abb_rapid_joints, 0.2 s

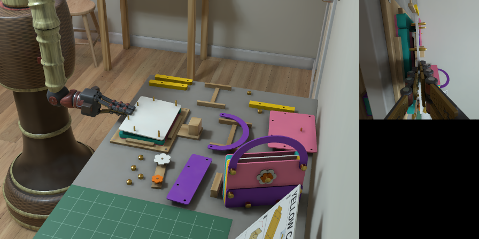R joints 5 53 64 64 -46 -86 90, 634 148 49, 75 66 -8, 6 5 100, 3. Torso joints 357. Base. Camera 1889 -445 973, -69 44 -57, 54 84 0
MoveAbsJ [5.0,52.6,64.2,64.1,-46.1,-86.4,89.6], vmax, fine, tool0;
g_MoveTo 2.6;
Set_torso [357.4];
Set_base [0.0,0.0,0.0];

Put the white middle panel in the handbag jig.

MoveAbsJ [5.0,52.6,64.2,64.1,-46.1,-86.5,89.6], vmax, fine, tool0;
g_MoveTo 17.8;
